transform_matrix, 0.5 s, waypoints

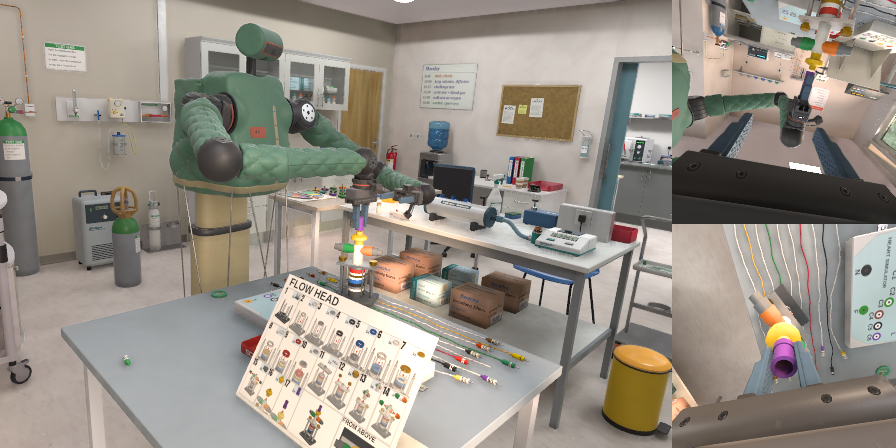R 641 -12 269, 0 0 -100, -6 -100 0, 27. L 597 239 320, -9 -100 1, 100 -9 0, 80. Base. Camera 1584 -1276 642, -62 75 -23, 76 65 5
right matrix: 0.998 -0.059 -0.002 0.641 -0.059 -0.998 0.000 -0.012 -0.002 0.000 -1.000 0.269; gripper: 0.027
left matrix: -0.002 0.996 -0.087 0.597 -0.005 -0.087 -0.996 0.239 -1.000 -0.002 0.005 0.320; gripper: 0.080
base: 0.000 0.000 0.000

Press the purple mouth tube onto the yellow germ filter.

right matrix: 0.998 -0.059 -0.001 0.641 -0.059 -0.998 0.001 -0.011 -0.001 -0.001 -1.000 0.257; gripper: 0.014
left matrix: -0.002 0.996 -0.087 0.597 -0.003 -0.087 -0.996 0.239 -1.000 -0.002 0.003 0.320
